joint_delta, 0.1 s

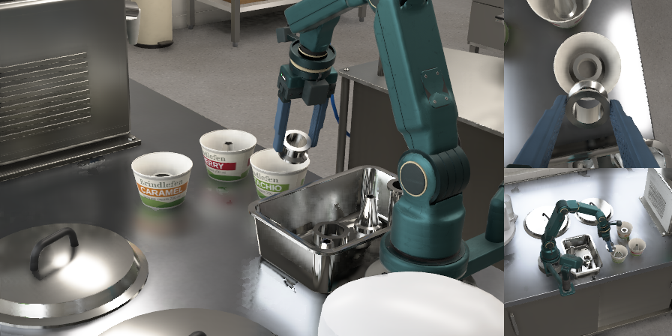R joints 1 17 103 -5 45 -162, 330 -59 119, 26 -7 -96, -27 -96 0, 49. Camera -610 762 640, 72 -56 -42, -61 -79 2

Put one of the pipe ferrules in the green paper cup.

R505516491501468476490
